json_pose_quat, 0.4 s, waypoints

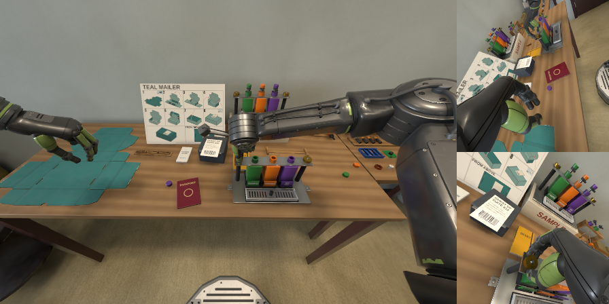R 494 -35 137, 0 1 -100, 98 -19 0, 19, tips 8 29 123, 24 63 125, 6 65 125, -10 43 56, -22 41 51. L 398 400 237, 0 0 -100, -47 88 -1, 14, tips 15 -32 124, 23 -61 126, 7 -61 125, -10 -40 66, -21 -39 59. Base. Head 0 43. Camera 104 2 531, 73 0 -68, 0 -100 0
{"right": {"position": [0.494, -0.035, 0.137], "rotation": [0.003, -0.771, -0.636, -0.003], "gripper": 0.019, "thumb": [0.008, 0.029, 0.123], "index": [0.024, 0.063, 0.125], "middle": [0.006, 0.065, 0.125], "ring": [-0.010, 0.043, 0.056], "little": [-0.022, 0.041, 0.051]}, "left": {"position": [0.398, 0.400, 0.237], "rotation": [0.001, -0.242, 0.970, -0.003], "gripper": 0.014, "thumb": [0.015, -0.032, 0.124], "index": [0.023, -0.061, 0.126], "middle": [0.007, -0.061, 0.125], "ring": [-0.010, -0.040, 0.066], "little": [-0.021, -0.039, 0.059]}, "base": [0.000, 0.000, 0.000], "head": [0.000, 0.749]}

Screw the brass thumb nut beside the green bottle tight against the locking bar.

{"right": {"position": [0.495, -0.036, 0.138], "rotation": [-0.002, -0.918, -0.397, 0.003], "gripper": 0.004, "thumb": [0.024, 0.061, 0.111], "index": [0.021, 0.048, 0.119], "middle": [0.006, 0.050, 0.119], "ring": [-0.010, 0.043, 0.055], "little": [-0.021, 0.041, 0.051]}, "left": {"gripper": 0.015, "index": [0.023, -0.062, 0.125], "middle": [0.006, -0.061, 0.124]}, "head": [0.002, 0.749]}
